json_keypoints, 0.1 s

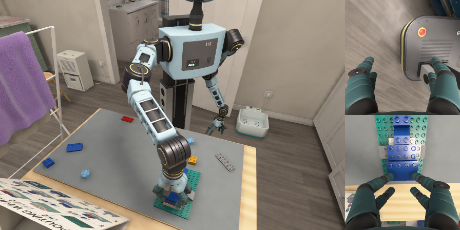R 602 -374 915, 0 1 -100, 72 70 1, 34, tips 18 -24 130, 19 25 130, -19 25 131, -19 -25 131. L 57 269 468, 0 -18 -98, 0 -98 18, 112, tips 19 66 131, 19 -66 131, -19 -66 131, -19 66 131. Base. Camera 876 -520 1499, -70 35 -62, 43 90 3
{"right": {"points": [601.8, -375.3, 1034.7, 582.9, -393.1, 914.6, 621.3, -355.8, 914.9], "thumb": [18.4, -24.3, 130.1], "index": [18.6, 25.4, 130.4], "middle": [-18.6, 25.1, 131.1], "ring": [-18.6, -25.1, 131.0]}, "left": {"points": [57.2, 290.1, 586.3, 57.5, 204.0, 479.9, 57.3, 333.6, 456.6], "thumb": [18.6, 66.1, 131.1], "index": [18.6, -66.1, 131.1], "middle": [-18.6, -66.1, 131.1], "ring": [-18.6, 66.1, 131.1]}, "base": [0.0, 0.0, 0.000]}

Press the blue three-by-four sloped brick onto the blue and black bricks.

{"right": {"points": [601.2, -373.8, 1014.2, 582.6, -392.7, 894.1, 621.1, -355.1, 894.3], "thumb": [18.6, -25.0, 131.2], "index": [18.6, 25.2, 131.1], "middle": [-18.6, 24.8, 131.5], "ring": [-18.6, -25.5, 131.3]}, "left": {"points": [58.5, 289.6, 586.8, 58.3, 203.6, 480.3, 58.0, 333.2, 457.0], "index": [18.6, -66.1, 131.0], "middle": [-18.6, -66.1, 131.0], "ring": [-18.6, 66.1, 131.0]}, "base": [0.0, 0.1, 0.000]}
